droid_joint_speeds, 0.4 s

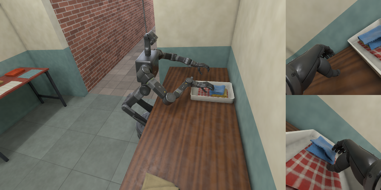R joints 53 19 -69 94 -19 -66 78, 619 -27 56, 61 3 -79, 79 -1 61, 57, tips 15 11 124, 21 82 125, 4 83 125, -13 83 122, -27 86 110. L joints 47 53 -51 116 11 -58 64, 572 230 113, 50 -5 -87, -87 0 -50, 59, tips 15 -10 125, 21 -84 126, 4 -84 126, -13 -84 122, -27 -86 109. Torso joints 252. Base. Camera 499 -1392 986, -32 75 -58, 94 30 -13

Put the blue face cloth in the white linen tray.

[-0.01, -0.01, 0.00, -0.03, -0.04, 0.03, 0.02, 0.47, 0.000, 0.009, 0.000, 0.000, -0.005, 0.000, 0.000, -0.005, 0.000, 0.000, -0.002, 0.000, 0.001, -0.005, -0.001, 0.00, 0.00, 0.00, 0.00, 0.00, 0.00, 0.00, 0.39, 0.000, 0.000, 0.000, 0.000, 0.000, 0.000, 0.000, 0.000, 0.000, 0.000, 0.000, 0.000, 0.000, 0.000, 0.000, 0.000, 0.000, 0.000, 0.000]
